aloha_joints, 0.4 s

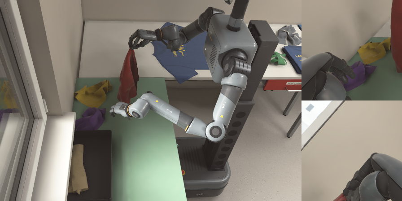R joints 18 37 -41 139 -23 -73 57, 525 -83 1199, 68 7 -73, 73 7 68, 0, tips 14 41 123, 23 45 123, 6 54 125, -13 48 121. L joints 17 46 -25 106 61 -54 3, 578 172 957, -4 -27 -96, -85 52 -11, 57, tips 17 -11 124, 27 -84 125, 6 -85 124, -16 -85 121. Torso joints 760. Base. Camera 612 1204 2133, -11 -69 -72, -99 8 8
[0.288, 0.797, -0.430, 1.857, 1.068, -0.947, 0.059, 0.59, 0.017, -0.011, 0.124, 0.027, -0.084, 0.125, 0.006, -0.085, 0.124, -0.016, -0.085, 0.121, 0.312, 0.648, -0.719, 2.428, -0.401, -1.274, 0.998, 0.00, 0.014, 0.041, 0.123, 0.023, 0.045, 0.123, 0.006, 0.054, 0.125, -0.013, 0.048, 0.121, 0.760, 0.000, 0.000, 0.000]

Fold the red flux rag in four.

[0.220, 0.764, -0.380, 1.931, 1.049, -0.953, 0.259, 0.62, 0.017, -0.009, 0.124, 0.027, -0.085, 0.125, 0.006, -0.086, 0.124, -0.016, -0.085, 0.121, 0.385, 0.594, -0.732, 2.397, -0.424, -1.369, 0.990, 0.00, 0.021, 0.072, 0.108, 0.022, 0.031, 0.116, 0.006, 0.041, 0.119, -0.013, 0.048, 0.121, 0.760, 0.000, 0.000, 0.000]
